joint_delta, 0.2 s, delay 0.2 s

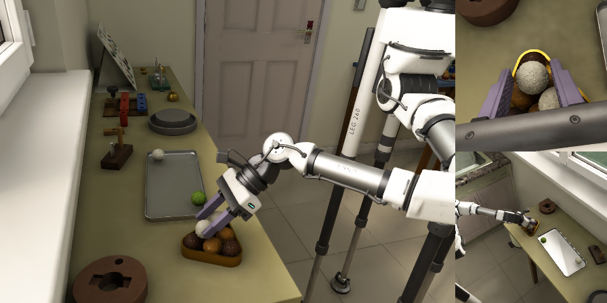R joints -55 81 102 131 145 64 -66, 729 -132 871, 66 -26 -71, -38 -93 -1, 45. Torso joints 639. Camera 1079 306 1352, -59 -65 -48, -76 65 6

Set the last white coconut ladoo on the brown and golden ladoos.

R520521455513454530498500
